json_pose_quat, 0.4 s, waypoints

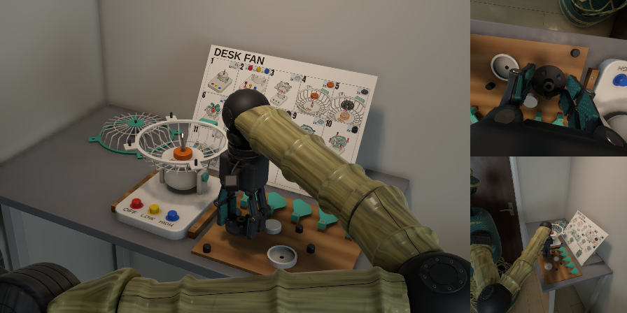R 503 -398 885, 0 0 -100, 34 94 0, 58. Camera -397 -619 1543, 84 22 -49, 28 -96 4
{"arm": {"position": [0.503, -0.398, 0.885], "rotation": [0.000, 0.171, 0.985, 0.000], "gripper": 0.058}}

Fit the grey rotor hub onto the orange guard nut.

{"arm": {"position": [0.509, -0.392, 0.962], "rotation": [-0.001, 0.176, 0.984, -0.001], "gripper": 0.047}}
